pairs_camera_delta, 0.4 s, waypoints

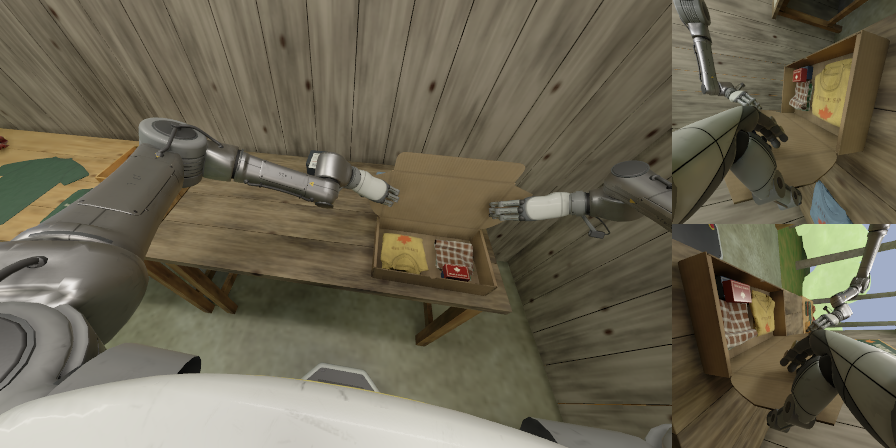R 544 -42 718, -14 -11 98, -98 15 -12, 69, tips 12 8 134, 25 94 136, 7 92 135, -11 94 131. L 147 -96 761, 37 -3 93, -85 -41 33, 72, tips 11 -5 134, 25 -94 136, 7 -92 135, -11 -92 131. Base. Head 9 52. Camera 736, 0 -62 -79

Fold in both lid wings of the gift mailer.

R: position x=-3 y=+5 z=-4 rotation rx=-0.1 ry=+4.8 rz=+6.1 grip=-20 thumb thumb_x=+0 thumb_y=+16 thumb_z=-1 index index_x=+0 index_y=-6 index_z=+0 middle middle_x=+0 middle_y=-3 middle_z=+0 ring ring_x=+0 ring_y=-5 ring_z=+0 | L: position x=+1 y=+6 z=-5 rotation rx=+0.3 ry=-4.9 rz=-5.7 grip=-20 thumb thumb_x=+2 thumb_y=-17 thumb_z=-1 index index_x=+0 index_y=+6 index_z=+0 middle middle_x=+0 middle_y=+3 middle_z=-1 ring ring_x=+0 ring_y=+3 ring_z=+0 | base forward=+0 left=+0 turn_left=+0.0
